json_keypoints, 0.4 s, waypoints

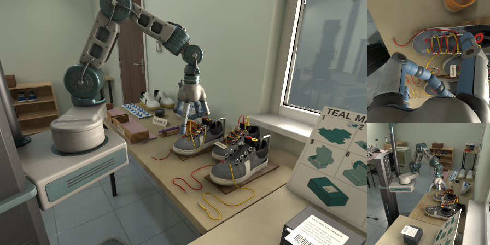R 440 -149 158, 0 0 -100, 26 -96 0, 0, tips 0 -8 128, 101 0 154, 0 8 128, -100 0 155. Base. Camera -229 -583 456, 77 54 -35, 58 -82 0
{"arm": {"points": [439.6, -148.5, 277.8, 436.9, -139.2, 157.8, 442.2, -158.5, 157.9], "thumb": [0.0, -7.7, 127.7], "index": [101.1, 0.0, 153.9], "middle": [0.0, 8.0, 127.7], "ring": [-99.7, 0.0, 155.0]}, "base": [0.0, 0.0, 0.000]}

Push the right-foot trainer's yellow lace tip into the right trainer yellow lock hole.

{"arm": {"points": [540.5, -149.2, 272.7, 534.9, -141.2, 152.7, 545.9, -157.9, 152.7], "thumb": [0.0, -1.8, 122.5], "index": [97.8, 0.0, 155.5], "middle": [0.0, -1.0, 119.6], "ring": [-98.0, 0.0, 155.8]}}
